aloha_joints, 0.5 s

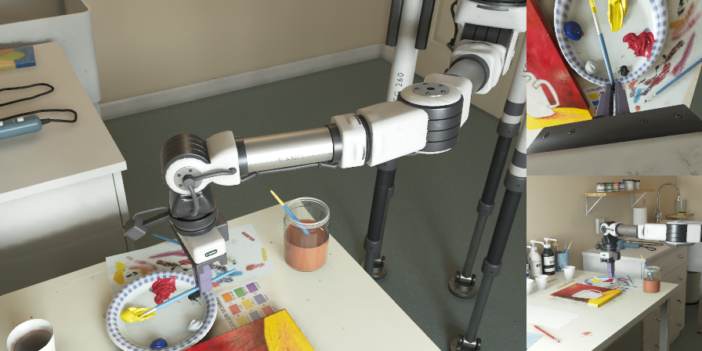R joints 9 93 95 53 84 89 -17, 786 -384 54, -2 3 -100, -71 -71 0, 5. Torso joints 548. Camera 1333 -111 675, -78 -25 -57, -30 95 0
[0.153, 1.615, 1.662, 0.930, 1.473, 1.559, -0.294, 0.05, 0.548]

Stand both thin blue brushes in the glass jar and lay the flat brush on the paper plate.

[0.147, 1.585, 1.675, 0.937, 1.489, 1.523, -0.284, 0.00, 0.548]
